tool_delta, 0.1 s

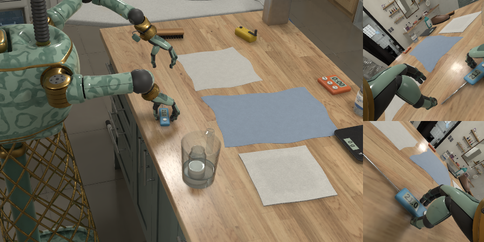R -11 1141 1518, 0 100 0, 100 0 9, 39, tips 13 12 105, 18 63 105, 3 64 105. L -25 1027 1684, 1 99 -17, -100 0 -6, 48, tips 13 -9 105, 17 -70 105, 3 -70 105. Camera 1157, 3 61 80, 100 -4 0

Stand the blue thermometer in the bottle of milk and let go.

R500500503500500500493t500504500i500495500m500496500 L500500500t500500500i500501500m500500500
